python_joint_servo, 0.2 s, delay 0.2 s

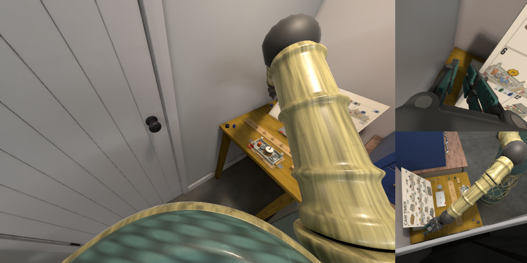R joints 119 -11 -25 73 -12 -14 55, 1046 -394 919, 56 -45 -69, -63 -78 -1, 22. Torso joints 564. Camera 130 14 1414, 69 12 -72, 17 -98 0
arm.servo_j([2.076, -0.194, -0.444, 1.269, -0.205, -0.238, 0.962])
arm.gripper.move(0.022)
torso.move(0.564)

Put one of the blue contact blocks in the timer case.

arm.servo_j([2.005, -0.246, -0.508, 1.221, -0.161, -0.251, 1.052])
